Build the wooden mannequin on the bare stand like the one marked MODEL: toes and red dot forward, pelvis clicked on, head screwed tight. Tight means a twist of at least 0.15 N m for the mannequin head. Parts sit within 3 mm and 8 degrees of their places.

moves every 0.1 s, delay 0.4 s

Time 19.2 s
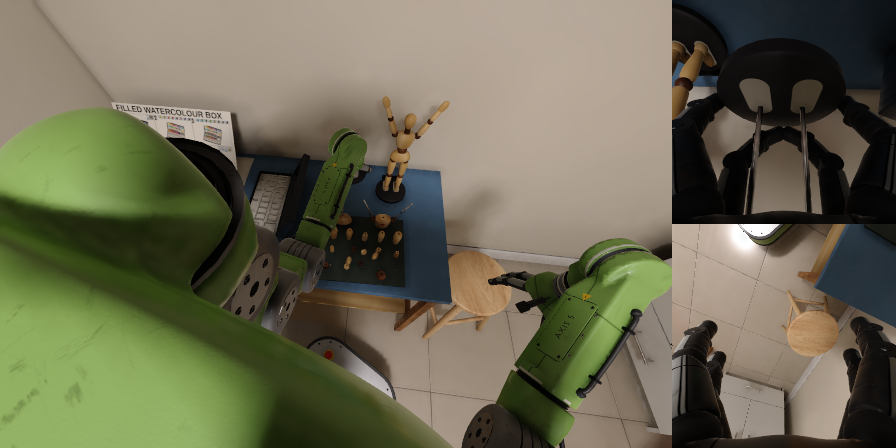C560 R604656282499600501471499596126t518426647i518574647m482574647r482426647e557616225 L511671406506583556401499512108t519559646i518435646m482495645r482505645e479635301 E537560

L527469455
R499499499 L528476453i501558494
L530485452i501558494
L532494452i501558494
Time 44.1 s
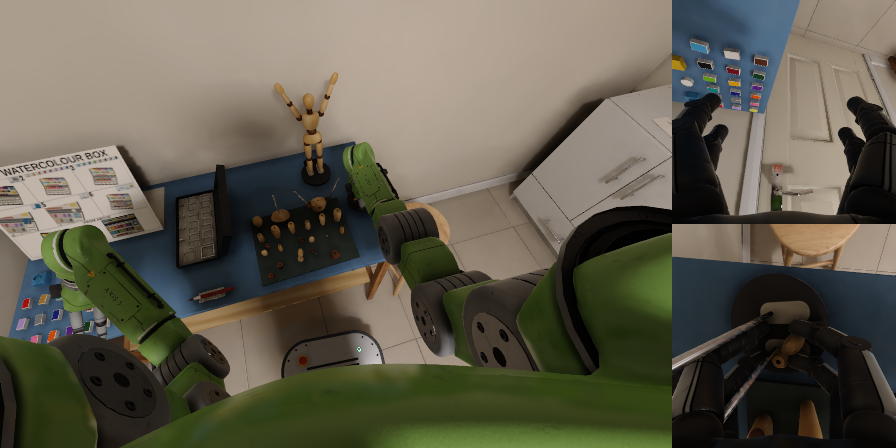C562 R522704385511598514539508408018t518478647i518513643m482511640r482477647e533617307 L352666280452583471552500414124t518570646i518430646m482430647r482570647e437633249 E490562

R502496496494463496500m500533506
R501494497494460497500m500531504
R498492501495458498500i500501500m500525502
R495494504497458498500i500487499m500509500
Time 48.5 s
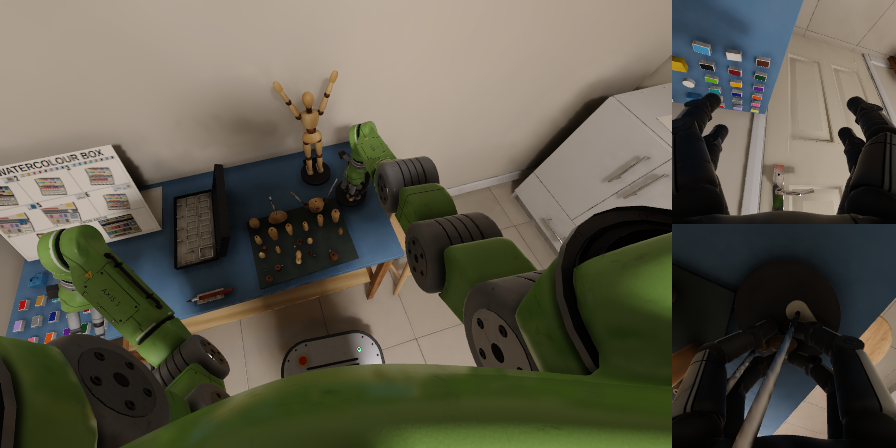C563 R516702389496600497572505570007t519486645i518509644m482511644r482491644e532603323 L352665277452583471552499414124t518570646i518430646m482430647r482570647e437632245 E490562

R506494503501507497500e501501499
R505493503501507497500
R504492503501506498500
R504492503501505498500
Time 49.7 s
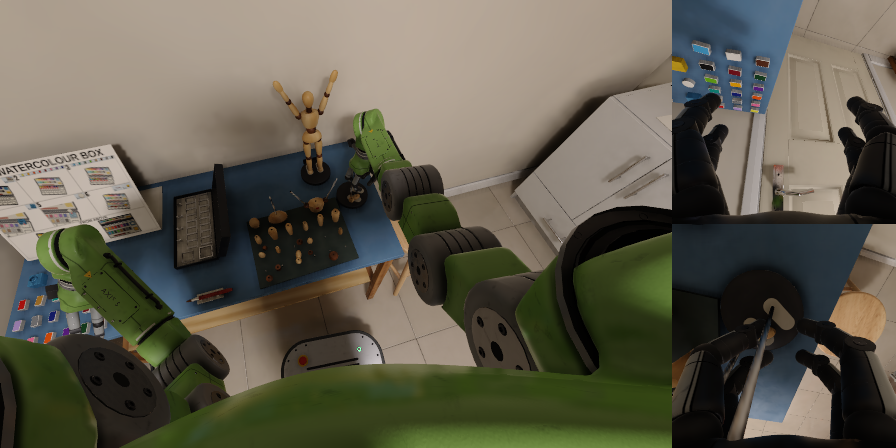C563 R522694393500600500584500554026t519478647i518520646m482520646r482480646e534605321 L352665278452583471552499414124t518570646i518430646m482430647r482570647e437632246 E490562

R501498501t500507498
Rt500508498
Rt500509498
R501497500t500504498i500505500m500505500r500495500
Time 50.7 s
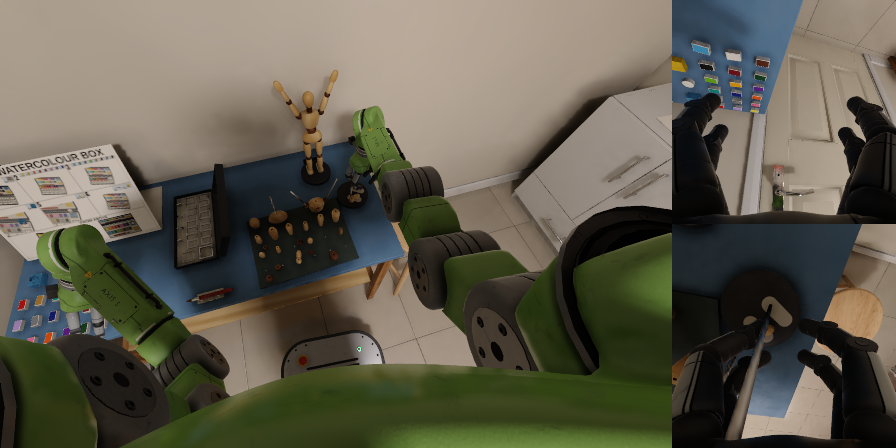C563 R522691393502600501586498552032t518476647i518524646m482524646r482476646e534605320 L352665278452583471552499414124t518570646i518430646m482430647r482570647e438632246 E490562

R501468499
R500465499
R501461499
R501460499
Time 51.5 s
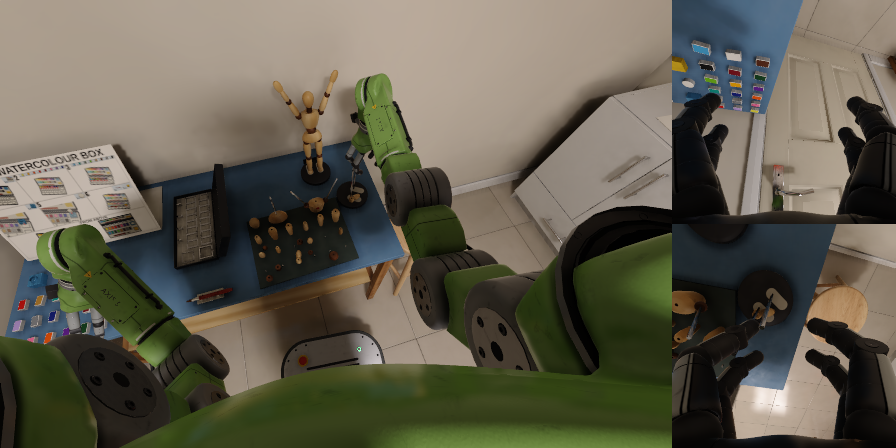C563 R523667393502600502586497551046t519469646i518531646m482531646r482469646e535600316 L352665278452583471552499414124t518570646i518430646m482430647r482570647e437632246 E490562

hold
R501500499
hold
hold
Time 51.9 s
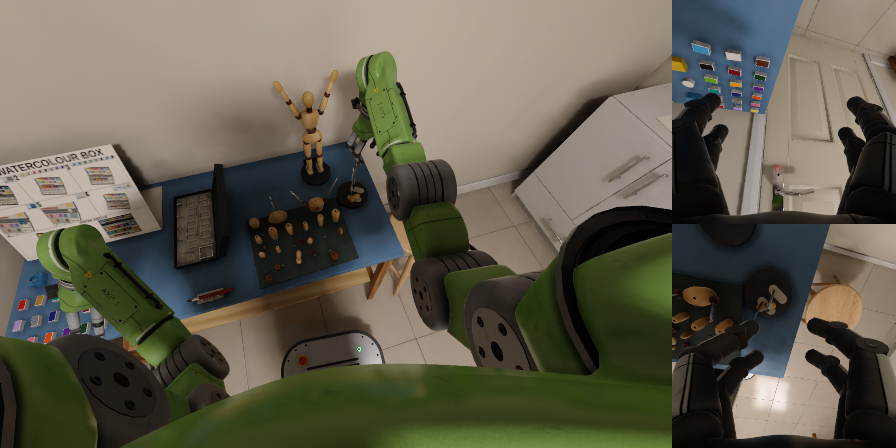C563 R523657393502600501586498551046t519469646i518531646m482531646r482469646e535596316 L352665278452583471552499414124t518570646i518430646m482430647r482570647e437632246 E490562

hold
R502500498
hold
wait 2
L497496490500497500500
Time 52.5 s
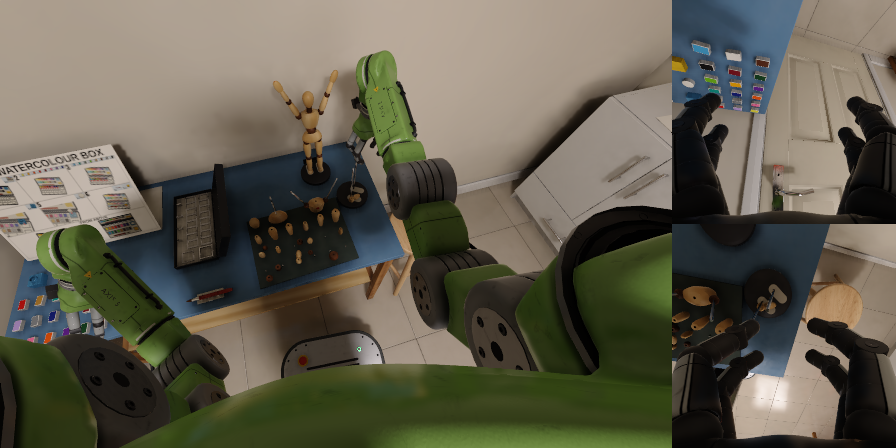C563 R523657393502600501586498551046t519469646i518531646m482531646r482469646e535595316 L352665278452583471552499414124t518570646i518430646m482430647r482570647e437632246 E490562

L493492480500494500500
L489487469500490500500
L487484461500487499500
L488483458500486500500
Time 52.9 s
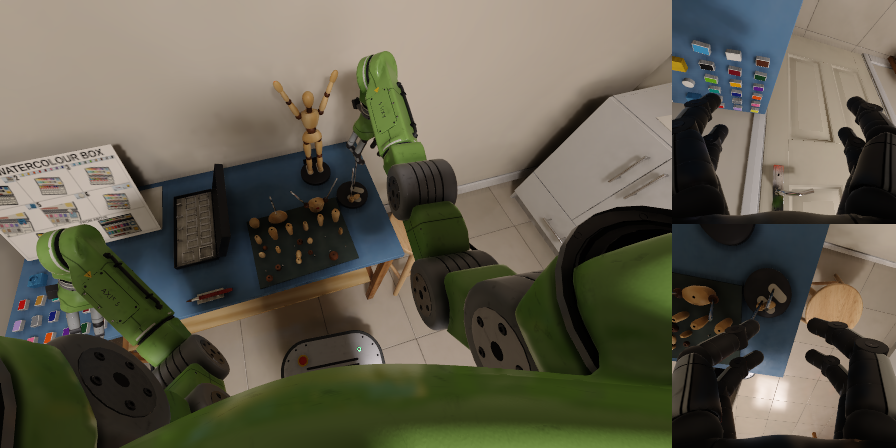C563 R523657393502600501586498551046t519469646i518531646m482531646r482469646e535595316 L352665277452583471552499414124t518570646i518430646m482430647r482570647e437632246 E490562

L490484460500488501500
L494487469499492501500
L497490479
L499494489
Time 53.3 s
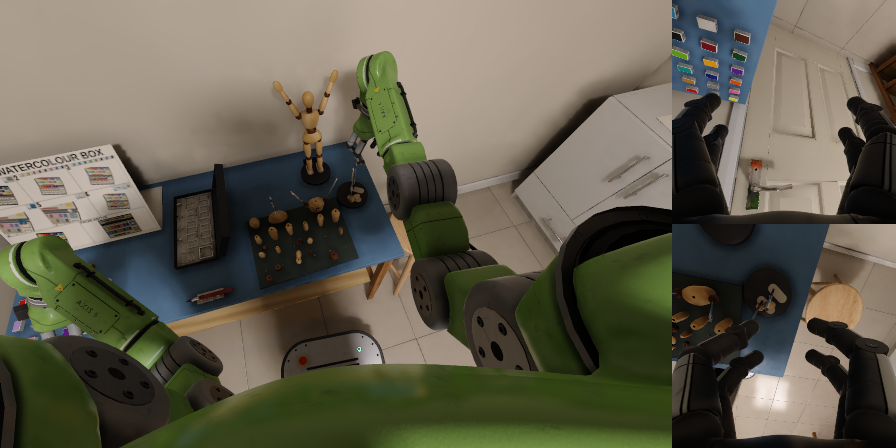C563 R523657393502600501586498551046t519469646i518531646m482531646r482469646e535595316 L347660264458583464564499423124t518570646i518430646m482430647r482570647e435631245 E490562

hold
hold
hold
hold
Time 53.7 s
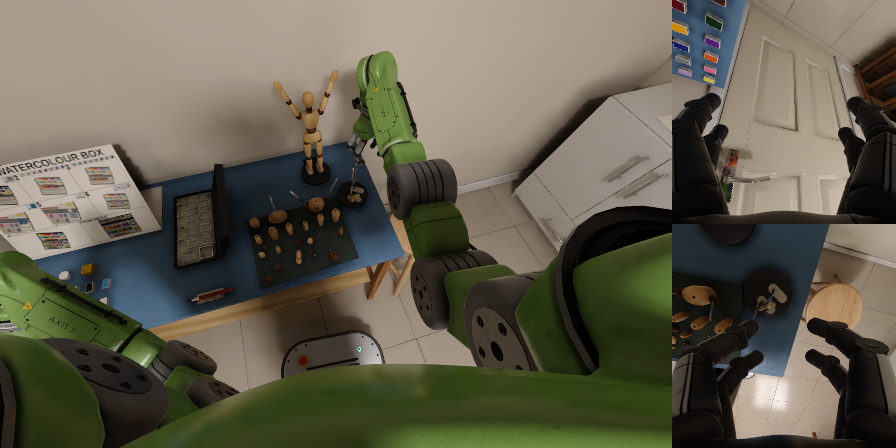C563 R523657393502600501586498551046t519469646i518531646m482531646r482469646e535595316 L345655253461583460571499429124t518570646i518430646m482430647r482570647e433629244 E490562

hold
R501499499 L502500500
hold
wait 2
B500499496
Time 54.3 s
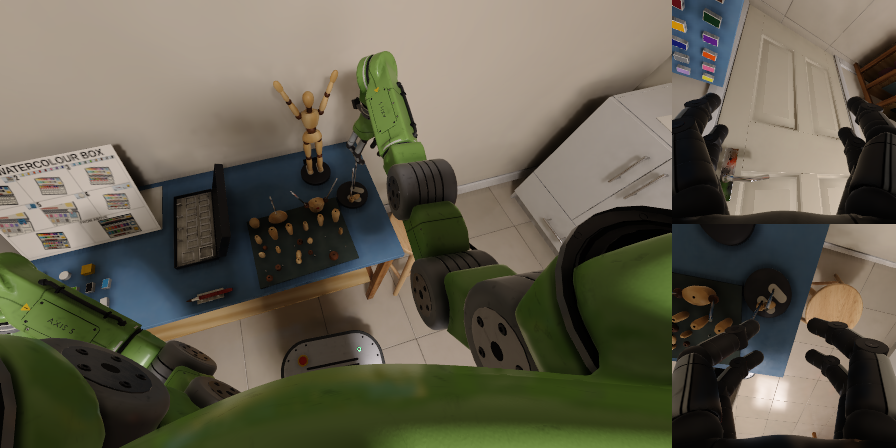C563 R523657393502600501586498551046t519469646i518531646m482531646r482469646e535595316 L344655252461583460571499430124t518570646i518430646m482430647r482570647e433629244 E490562

L501499499 B501497486
R501499499 B502494471
B502491455
B502488442
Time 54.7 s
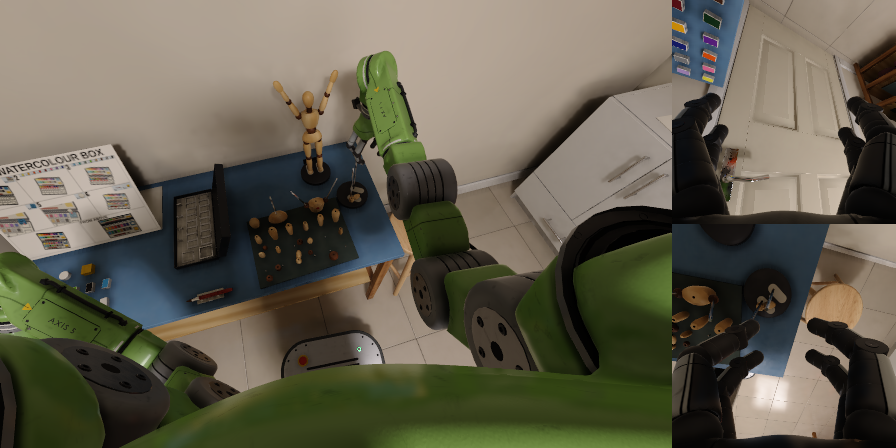C563 R523657393502600501586498551046t519469646i518531646m482531646r482469646e535595316 L345655253461583460571499430124t518570646i518430646m482430647r482570647e433629244 E490562

B503486433
B503485427
B503484424
B503485426
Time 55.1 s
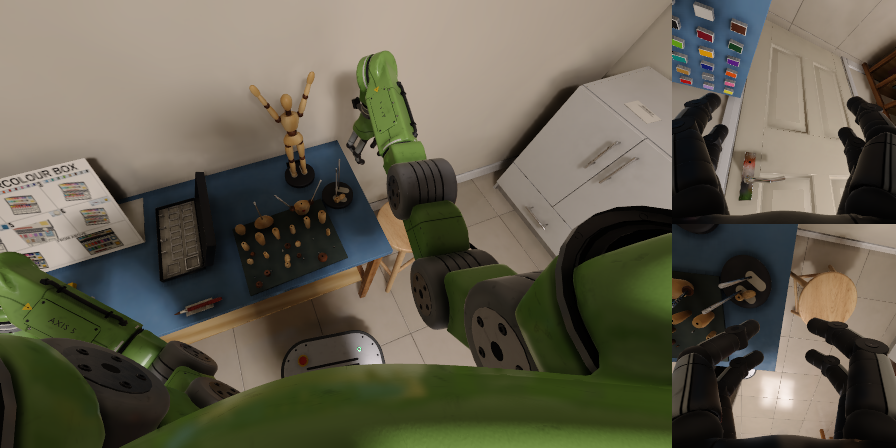C563 R524657393502600501586497551046t519469646i518531646m482531646r482469646e534595317 L345655253461583460571499430124t518570646i518430646m482430647r482570647e434629243 E490562

B503486431
B502488438
B502489449
B502492463
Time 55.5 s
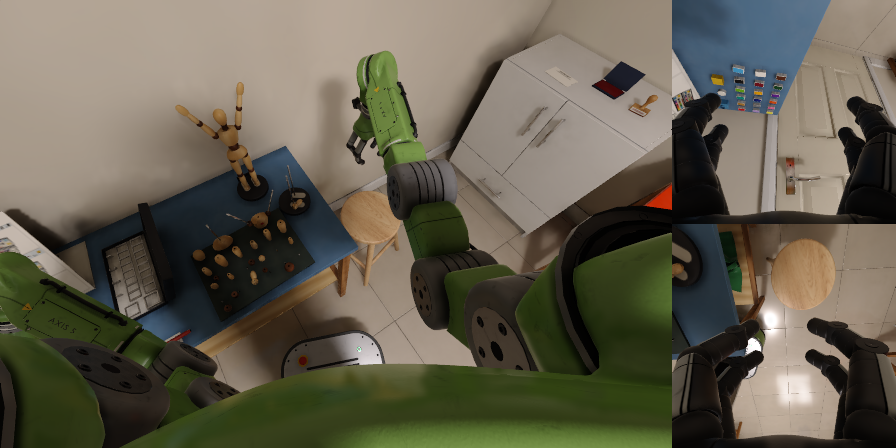C563 R523657393502600501586498551046t519469646i518531646m482531646r482469646e532595316 L345655252461583459571499430124t518570646i518430646m482430647r482570647e432629241 E490562

B501496479
B500499489
B500501487
B500503474
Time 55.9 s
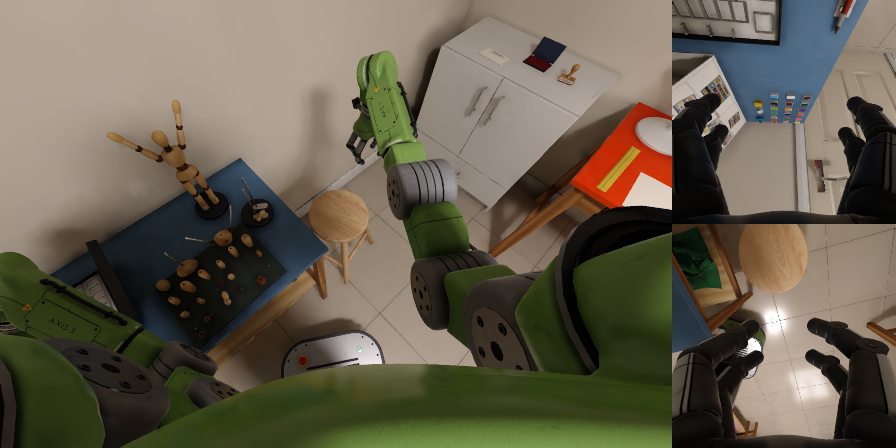C563 R523657393502600501586498551046t519469646i518531646m482531646r482469646e533595316 L345655252461582459571499430124t518570646i518430646m482430647r482570647e432629243 E490562

B500504457
B499505444
B499505434
B499506428
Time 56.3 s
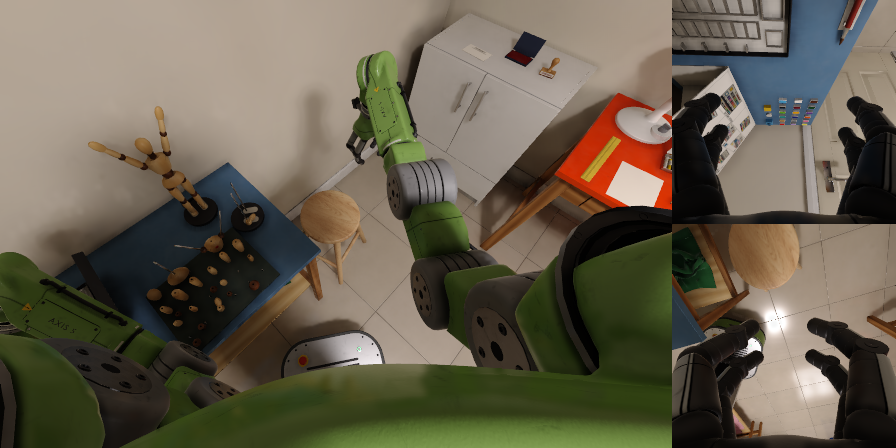C563 R523657393502600501586498551046t519469646i518531646m482531646r482469646e535595317 L345655253461583460571499430124t518570646i518430646m482430647r482570647e434629243 E490562

B500506424
B499506425
B499506430
B499505438
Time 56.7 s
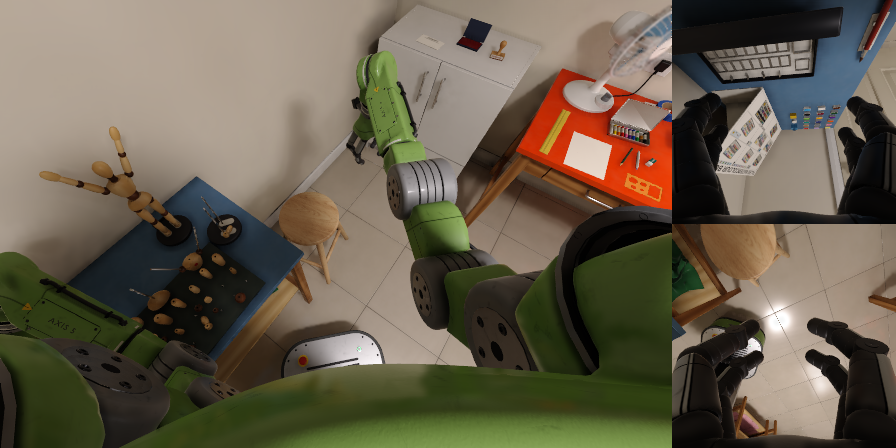C563 R523657393502600501586498551046t519469646i518531646m482531646r482469646e533595317 L345655253461583460571499430124t518570646i518430646m482430647r482570647e433629242 E490562

B500505449
B500503463
B500502479
hold
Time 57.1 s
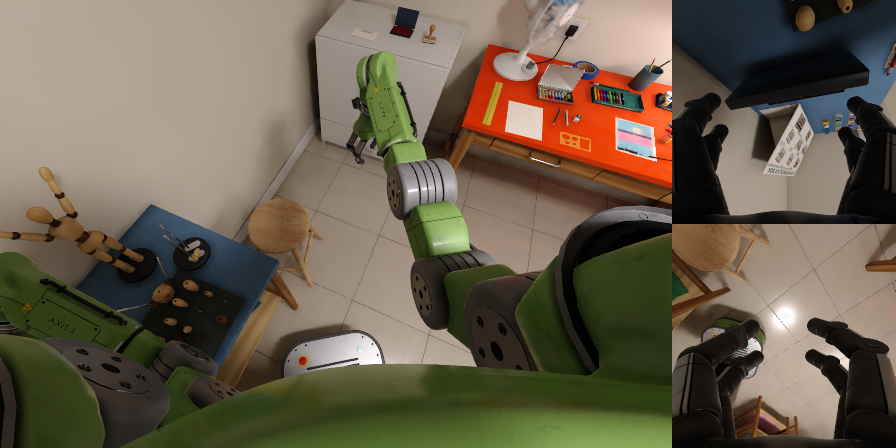C563 R523657393502600501586498551046t519469646i518531646m482531646r482469646e533595317 L345655253461583459571499430124t518570646i518430646m482430647r482570647e433629242 E490562

hold
hold
hold
hold
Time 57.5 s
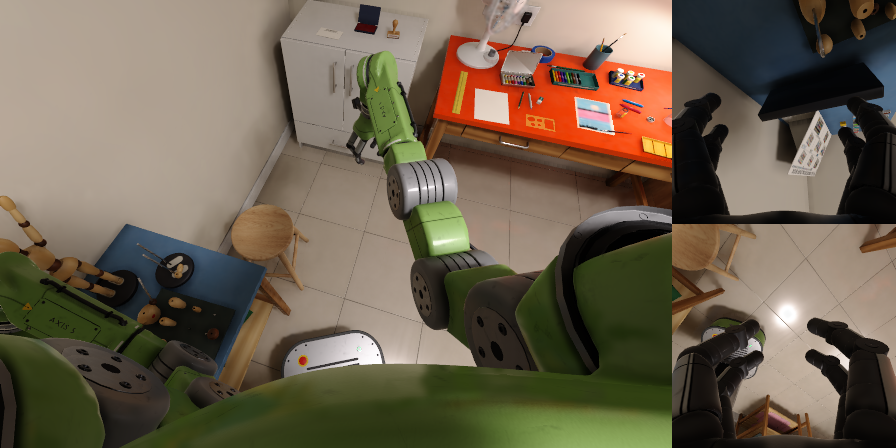C563 R523657393502600501586498551046t519469646i518531646m482531646r482469646e535595316 L345655253461583459571499430124t518570646i518430646m482430647r482570647e433629244 E490562

hold
E505500
E525499
E555498
E591496
E621495
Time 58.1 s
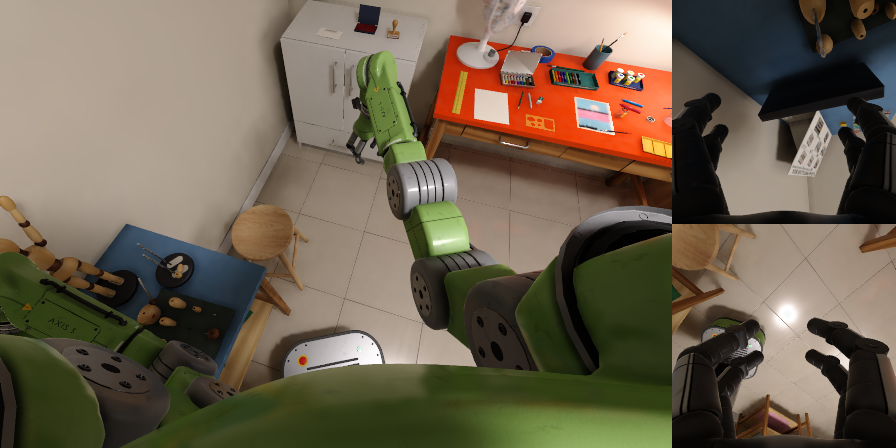C563 R523657393502600501586498551046t519469646i518531646m482531646r482469646e535595316 L345655253461583460571499430124t518570646i518430646m482430647r482570647e433629244 E490562

E642494
E651494
E647494
E630495
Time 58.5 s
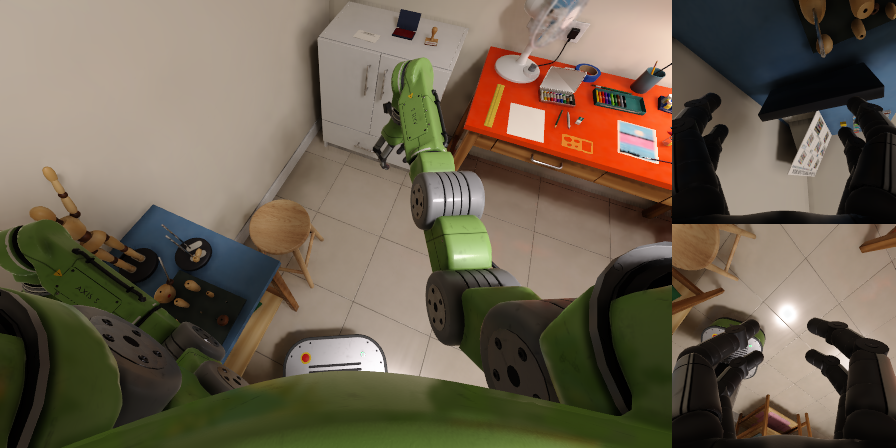C562 R550657386502600501593498536046t519469646i518531646m482531646r482469646e549595309 L350655279454583467558499418124t518570646i518430646m482430647r482570647e436630255 E500562

E601496
E565498
hold
hold
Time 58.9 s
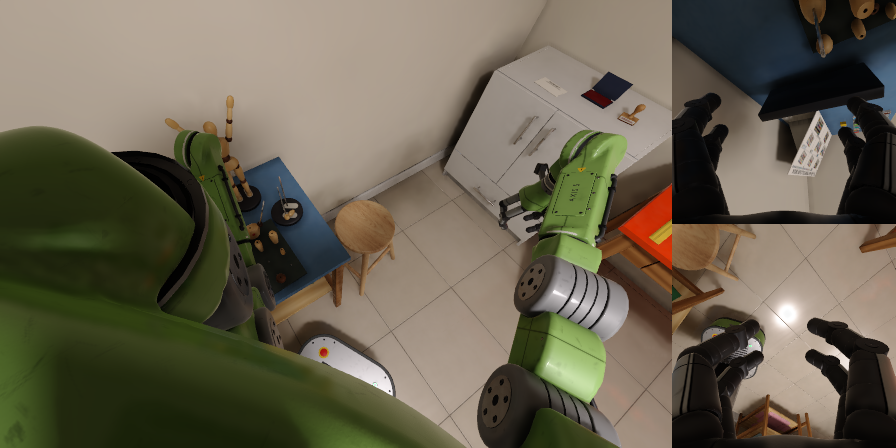C561 R628657330502600499597498476046t519469646i518531646m482531646r482469646e583596267 L402655355444583499501499400124t518570646i518430646m482430647r482570647e460630286 E534560

hold
hold
hold
hold
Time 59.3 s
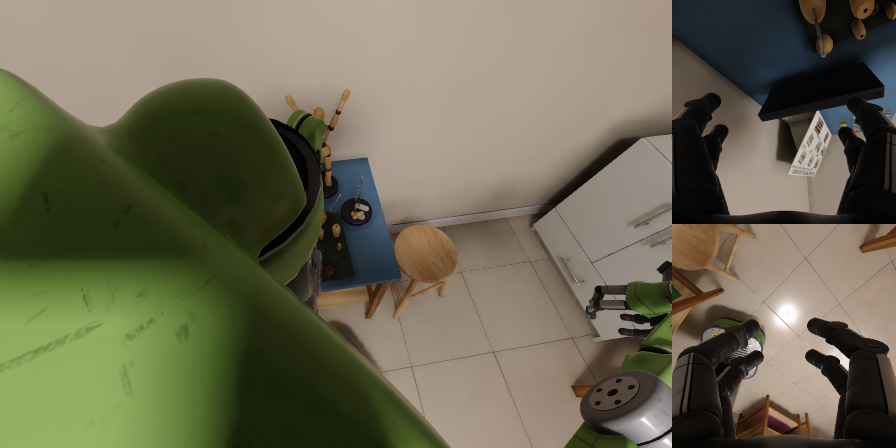C560 R653657280502600499583498444046t519469646i518531646m482531646r482469646e589596236 L450656381447583518467499406124t518570646i518430646m482430647r482570647e481630297 E554560

L506488498t500502500i500498500m500498499r500502499
L513475497500499500500t500504500i500496500m500496499r500504499
L523461496500498500500m500496500r500504500
L531453495500498500500
L541451495500498500500
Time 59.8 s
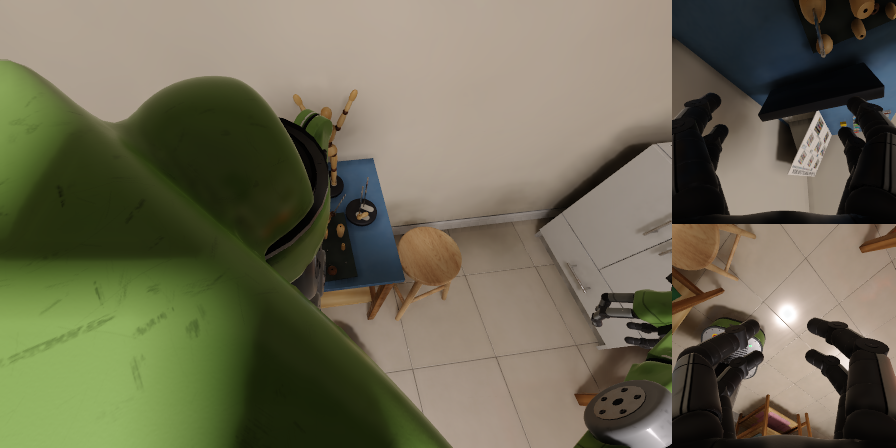C560 R654657277502600499582498443046t519469646i518531646m482531646r482469646e589596234 L452656381447583519465499406124t518570646i518430646m482430647r482570647e481630297 E555560

L549457495500497500500
L557474496500497501500
L562494496500497501500
L562517498500497500500
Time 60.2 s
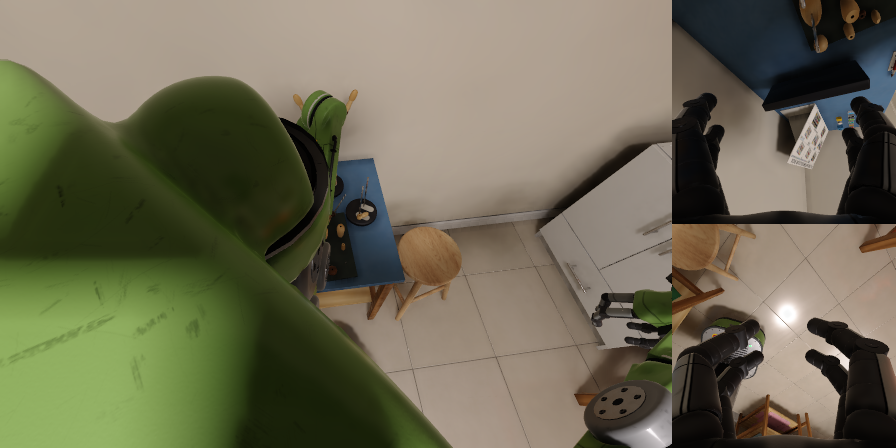C560 R654657277502600499582498443046t519469646i518531646m482531646r482469646e590596234 L461642380447582518467500406126t518574646i518426646m482426646r482574646e484624300 E555560

Re501501501 L559532500500497500500e520490508
Re501502501 L554543501500498500500e521496510
Re501502501 L551547502500498500500e522497511
L547551502e524502514
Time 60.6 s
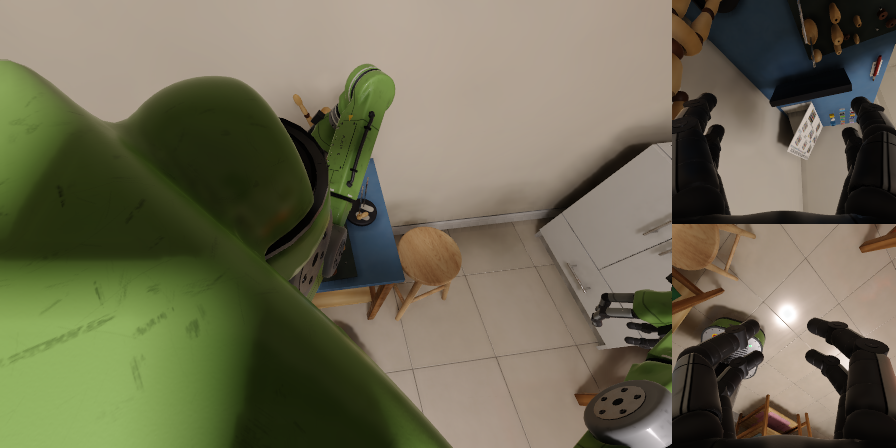C560 R654657278502600499582498443046t519469646i518531646m482531646r482469646e589596235 L484631379445582517471500404126t518574646i518426646m482426647r482574647e491611304 E555560

Re501497501 L546552503501498499500e526506516
L545554504501498499500
L543553505501498499500
L539551504501499499500
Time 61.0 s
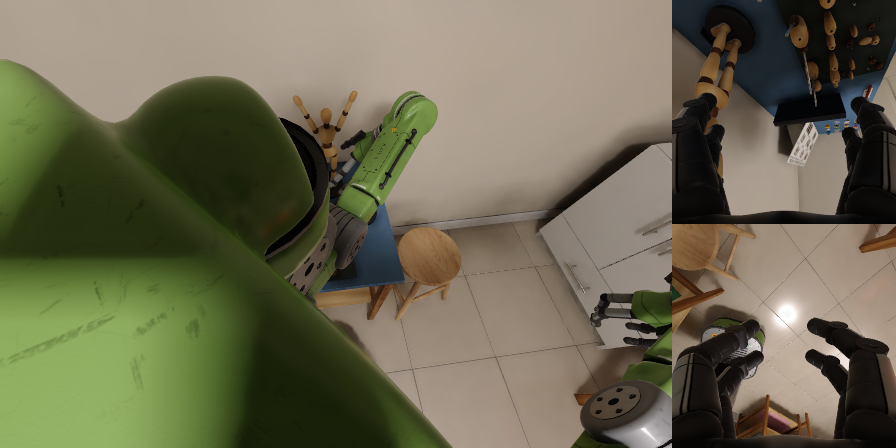C560 R654658277502600499582498443046t519469646i518531646m482531646r482469646e589598234 L506647379443581514475499403126t518574646i518426646m482426647r482574647e499608307 E555560

L534547504501499498500
Re502498501 L522537502e521506514
L510526501501500498500
L502514499
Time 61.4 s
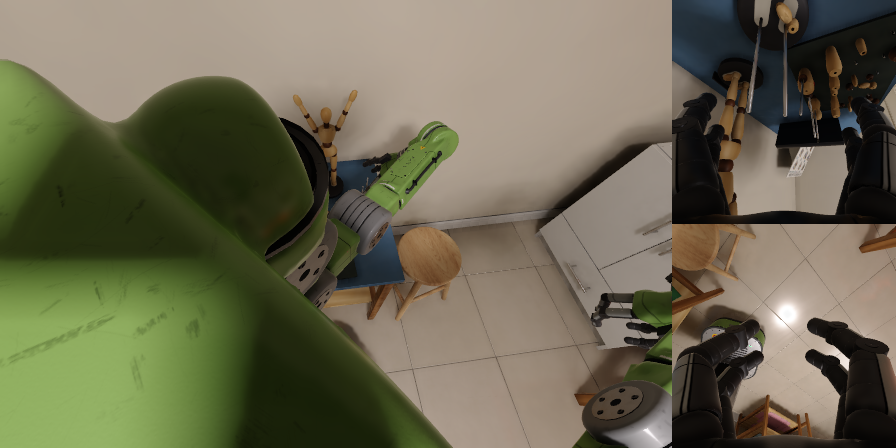C560 R654658277502600499582498443046t519469646i518531646m482531646r482469646e589597234 L525668382441580512479499402126t518574646i518426646m482426647r482574647e511610315 E555560

hold
hold
L499500499
L498501500
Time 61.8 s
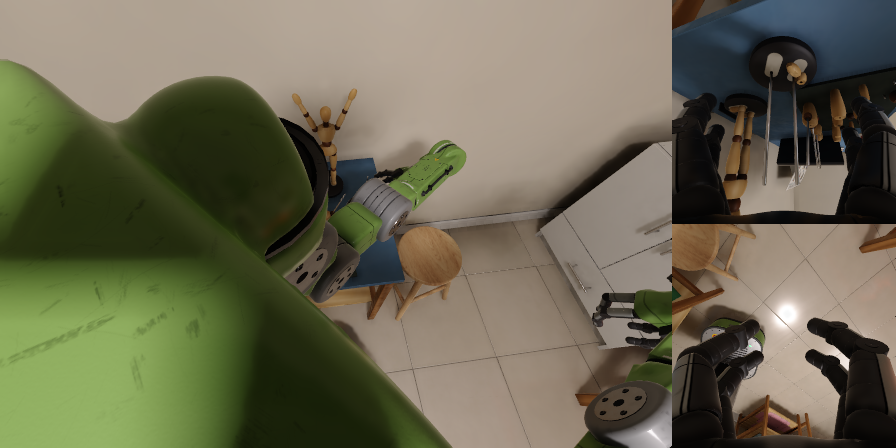C560 R654657277502600499582498443046t519469646i518531646m482531646r482469646e588595234 L534683383441580511480499402126t518574646i518426646m482426647r482574647e519610321 E555560

L494508501
L488515502t500498500i500502500m500502500r500498500
L484521503t500495502i500508503m500506502r500494502
L482523503500499499500t500498500i500502500m500501500r500499500
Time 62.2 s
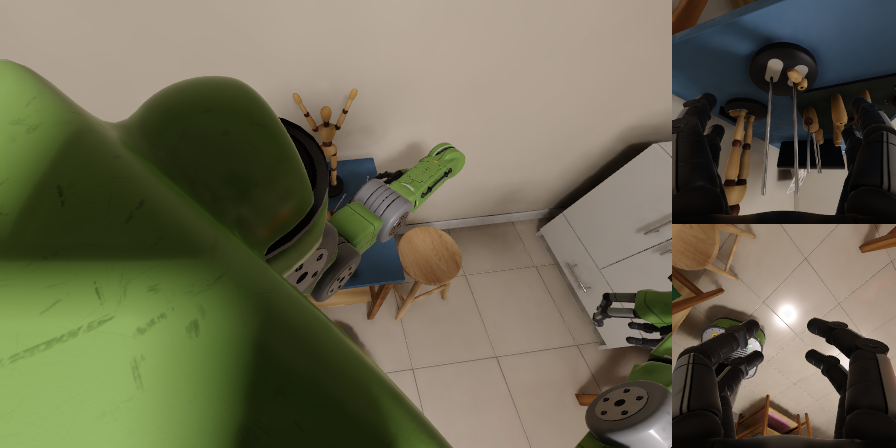C560 R654657277502600499582498443046t519469646i518531646m482531646r482469646e589595234 L535684383442581512480500402126t518574646i518426646m482426647r482574647e520611321 E555560

L483523503
L484521502500500500500
L485520502
L485519502m500501499r500499499
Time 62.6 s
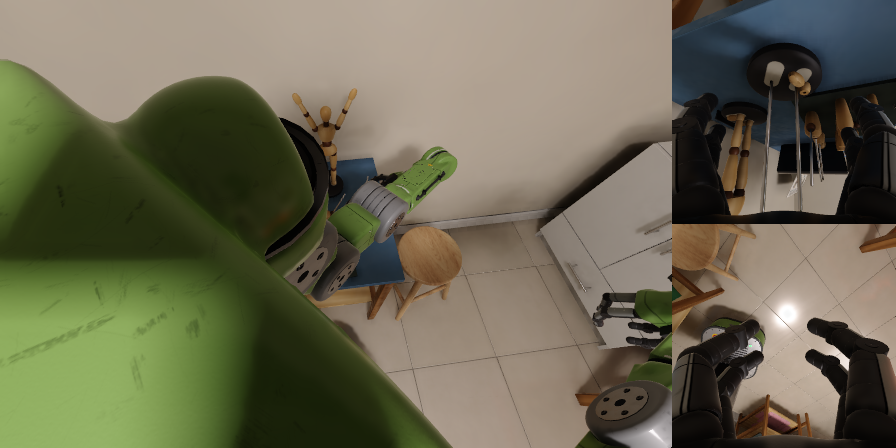C560 R654657277502600499582498443046t519469646i518531646m482531646r482469646e589595234 L530690384442581512480500402126t518572647i518428647m482428647r482572647e518613322 E555560

L486517501t500496501i500506502m500505501r500495501
L489514500t500499500i500501500m500501500r500499500
L492509501
L494506500
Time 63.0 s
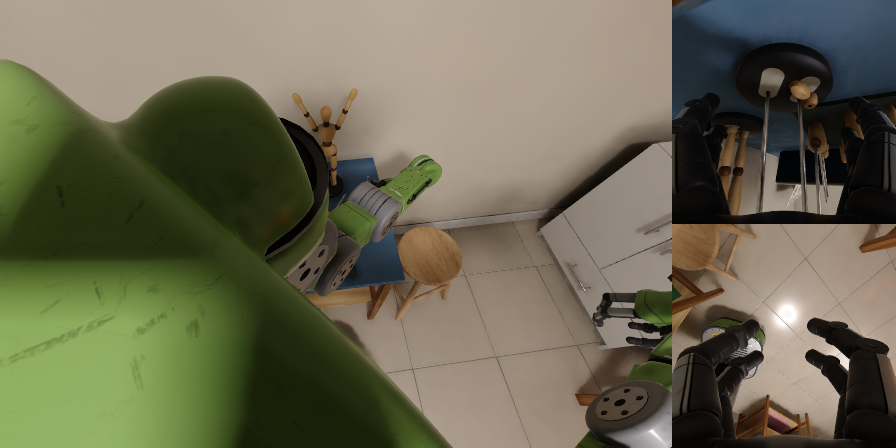C560 R654657277502600499582498443046t519469646i518531646m482531646r482469646e589595234 L524699385442581511481499402126t518572647i518429646m482428647r482572647e516616324 E555560

Lt500501500i500498500
Li500499500
hold
Lt500497500i500503500m500502500r500498500
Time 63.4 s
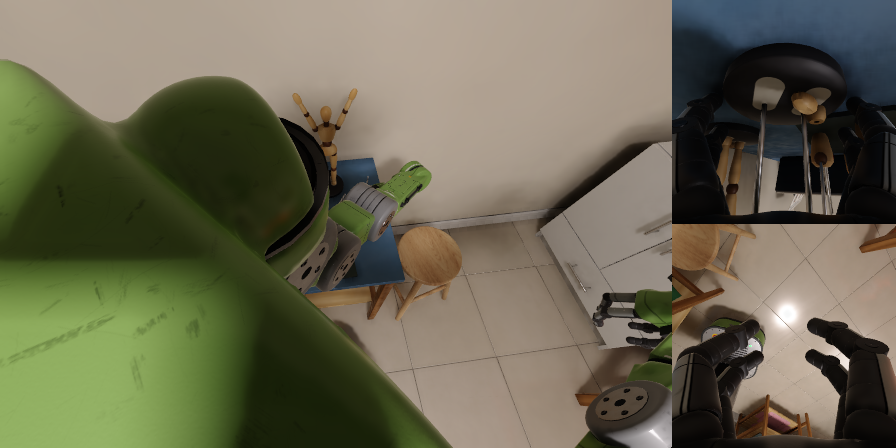C560 R654657277502600499582498443046t519469646i518531646m482531646r482469646e589595234 L520706386442581511481499402123t518570647i518431647m482430647r482570647e515618325 E555560

Lt500495500i500505500m500504500r500496500
Lt500495500i500505500
Lt500496500i500506500m500504499r500496499
Lt500497500i500506500m500503499r500497499
Lt500497500i500506501m500504500r500496500
Lt500502500i500507501m500505500r500495500
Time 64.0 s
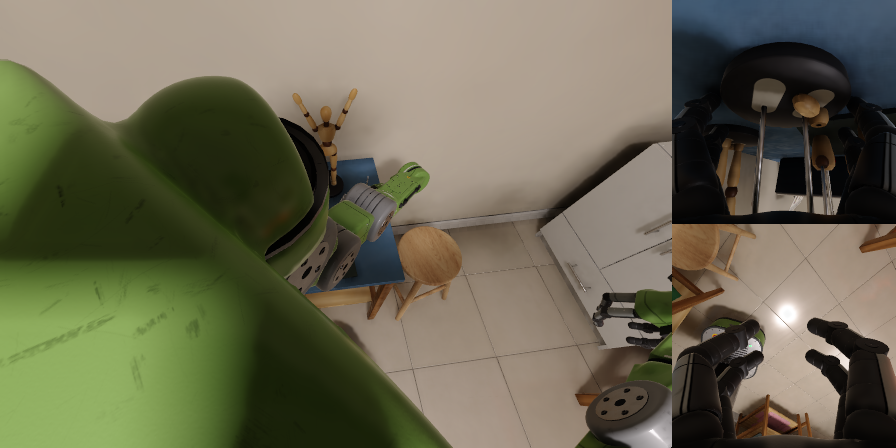C560 R654657277502600499582498443046t519469646i518531646m482531646r482469646e589595234 L519706387442581511481500402120t518568647i518431646m482433647r482567647e514618325 E555560

Li500507501m500505500r500495500
Lm500505500r500495500
Li500501500m500505500r500495500
Lm500505500r500495500
Lm500505500r500495500
Li500501501m500505500r500495500
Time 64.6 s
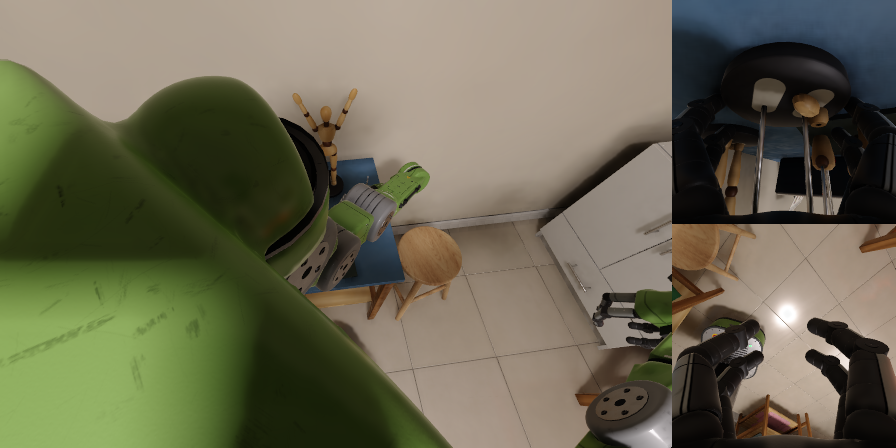C560 R654657277502600499582498443046t519469646i518531646m482531646r482469646e589595234 L519706387442581512481500402114t518567646i518437646m482440647r482560647e514618325 E555560

Lm500505500r500495500
Lm500505500r500495500
Lm500505500r500495500
Lm500505500r500495500
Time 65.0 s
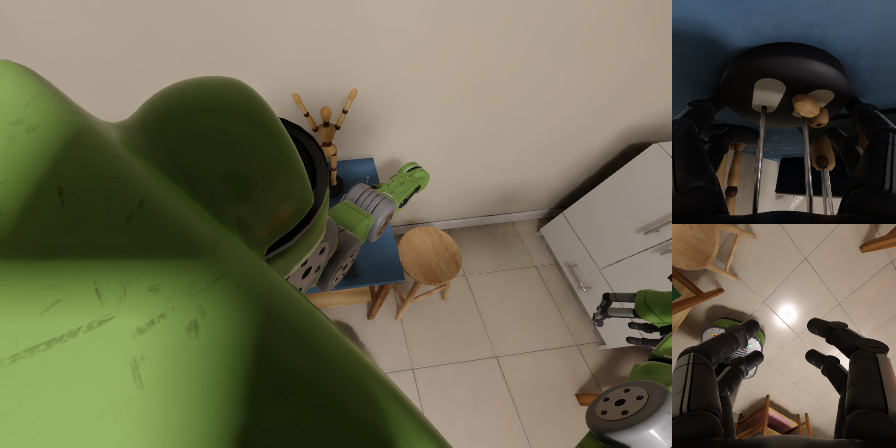C560 R654657277502600499582498443046t519469646i518531646m482531646r482469646e589595234 L519706387442581512481500402115t518568647i518436646m482445647r482555647e514618325 E555560

Lm500505500r500495500
Lm500505500r500495500
Lm500505500r500495500
Lm500505500r500495500
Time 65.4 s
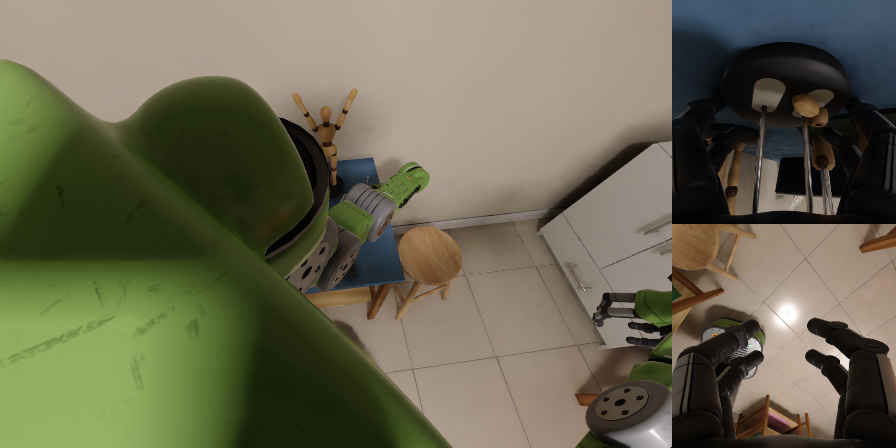C560 R654657277502600499582498443046t519469646i518531646m482531646r482469646e589595234 L519706387442581512481500402115t518567647i518436646m482451646r482549646e514618325 E555560

Lm500505500r500495500
Lm500505500r500495500
Lm500505500r500495500
Lm500505500r500495500
